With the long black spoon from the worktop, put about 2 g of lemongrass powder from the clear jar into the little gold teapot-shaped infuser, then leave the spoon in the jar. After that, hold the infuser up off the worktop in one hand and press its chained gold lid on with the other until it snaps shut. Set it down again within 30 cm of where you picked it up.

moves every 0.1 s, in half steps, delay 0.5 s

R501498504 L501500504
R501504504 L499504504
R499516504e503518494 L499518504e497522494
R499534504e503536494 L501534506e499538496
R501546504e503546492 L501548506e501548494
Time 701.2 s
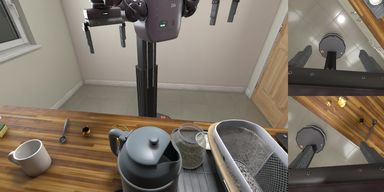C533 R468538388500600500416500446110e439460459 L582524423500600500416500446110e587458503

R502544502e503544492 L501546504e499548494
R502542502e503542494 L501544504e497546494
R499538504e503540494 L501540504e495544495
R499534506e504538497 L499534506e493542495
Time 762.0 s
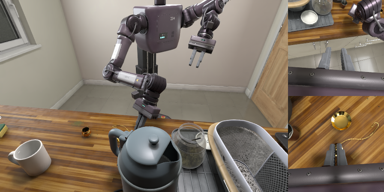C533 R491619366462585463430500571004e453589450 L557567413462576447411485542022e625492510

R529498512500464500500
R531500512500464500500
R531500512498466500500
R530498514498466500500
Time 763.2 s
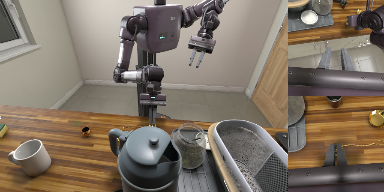C533 R509616372497585447400500505004e466603472 L557567414462576447411485542022e625492510

R529500514500468500500
R523504513500474502500
R517508510500480502500
R509512507500486500500
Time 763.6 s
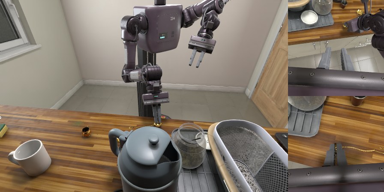C533 R515616375512585448402500478004e480607481 L557567414462576447411485542022e625492510

R507512507500492498500
R503510504500496500500
R502506502500498500518
hold
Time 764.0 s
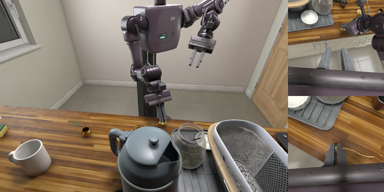C533 R521617377522585452410499457004e491606485 L557567414462576447411485542022e625492510

hold
hold
hold
hold
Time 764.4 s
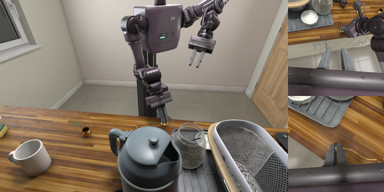C533 R522620378525585454412500452004e495606487 L557567414462576447411485542022e625492510

hold
hold
hold
hold
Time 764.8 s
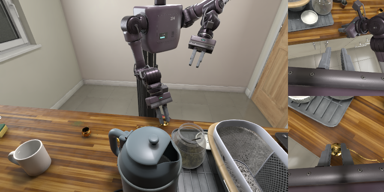C533 R522620378526585454412500452022e495606487 L557567414462576447411485542022e625492510

R498500502
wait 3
R502488502 L498502502498502500500
R500478502 L494504497
R498466502498500502500 L491510493498502500500
R494460501496502501540 L487516490496502499500
R482464498490508503540 L483522488496502499500
R472474495481514504540 L482524486496502499500
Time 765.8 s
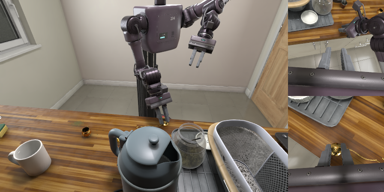C533 R522620378526585454412500452022e495606487 L557567414462576447411485542022e625492510

R463484493475518505540 L480524485494504499500
R459488493473520505531 L480522483494504501500e485516476
R457490493473520507500 L480524483496502501500
R459490491473520507500 L480522483494502499500
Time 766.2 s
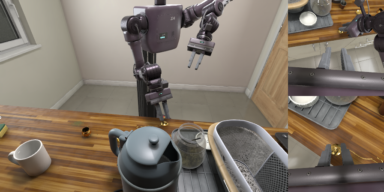C533 R521613377524584451412498453022e491606485 L554570411461575446411486544022e623494507

R461490493473518507500 L482524484494504499500
R460490495473518507500 L482524484496504499500
R458488495473518505500 L484524484496502499500
R454488494475518505500 L482524486494502499500
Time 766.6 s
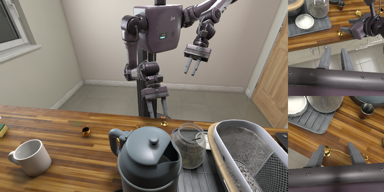C533 R513610375513574434406487468062e466606485 L550576407460573444413487547022e620498501

R448490495477518505500 L482524486494502501500
R444490497479516503500 L482524486496504501500
R443490501486512500500 L482522486496504499500e479518477
R439492502490508499500 L480522485494502499500e477516477
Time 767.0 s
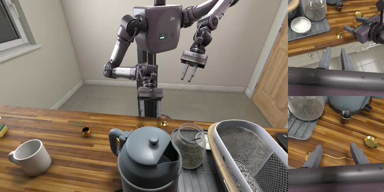C533 R504608373499559420404478485064e436590472 L546581403459571443414490549022e618502496

R435494504492504497500 L480524485494502499500
R433496504495500495500 L482524486496502499500
R431496503499498494500 L482522486496502499500
R427498505503496494500 L482522484494502499500
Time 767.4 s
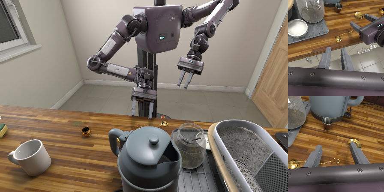C533 R493607372488546412403474500064e427578464 L541587398457569442415491552022e614506492

R421500504505492493500e488494607 L484524486494502499500
R419500506509488491500e503502601 L484522486496502499500
R414500507513486490500e518516585 L482522486496502499500
R410502509516484488500e531530560 L480524485494502499500
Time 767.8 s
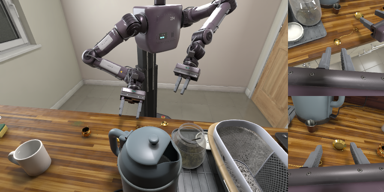C533 R478606372487542410403477503064e418571479 L537593394457567440416494553022e610511487

R410506511518482486500e530534530 L482524484494502499500
R416506512518482486500e510512501 L482522484496502501500
R428504511515484490500e488490484 L482522486496502501500e488544486
R445500507513488494500e489492478 L484522486494502499500e491552491
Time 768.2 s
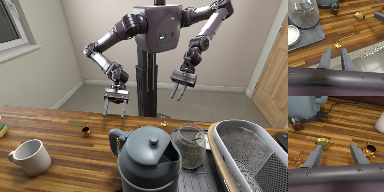C533 R460606372496547412401483496064e418572501 L533598390456566439417496555022e606517484

R463498505509492495500e497502479 L487520488e489544493
R479496505504496497500e500504484 L489514493496500499500e487532494
R491498505502498498500e501504490 L493508495e489522495
R498498504e501502492 L494504497
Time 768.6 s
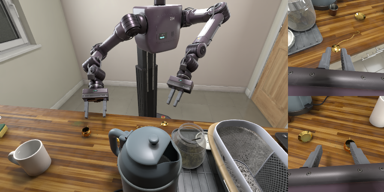C533 R441607374512557419402495482064e421574505 L528604386455563437418498557022e602524481

hold
hold
hold
R502502498500500500494 L500500502500500500496
